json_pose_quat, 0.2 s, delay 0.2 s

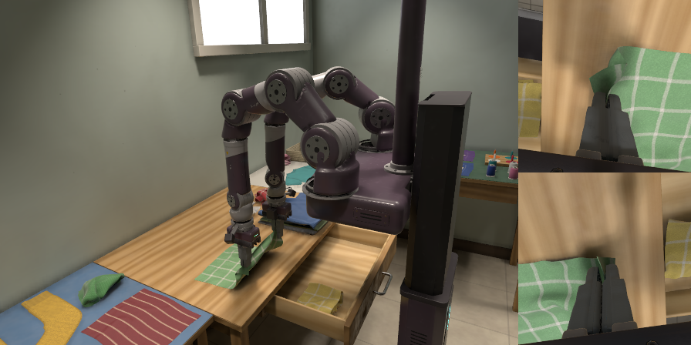R 360 -46 868, 0 0 -100, -100 -2 0, 6. L 361 155 867, 1 0 -100, 100 0 1, 2. Base. Camera -233 898 1485, 54 -78 -32, -83 -55 -7
{"right": {"position": [0.360, -0.046, 0.868], "rotation": [0.000, 0.714, -0.700, 0.000], "gripper": 0.006}, "left": {"position": [0.361, 0.155, 0.867], "rotation": [0.002, 0.706, 0.709, 0.002], "gripper": 0.002}, "base": [0.000, 0.000, 0.000]}

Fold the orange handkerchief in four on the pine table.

{"right": {"gripper": 0.001}, "left": {"rotation": [0.001, 0.705, 0.709, 0.002], "gripper": 0.000}}
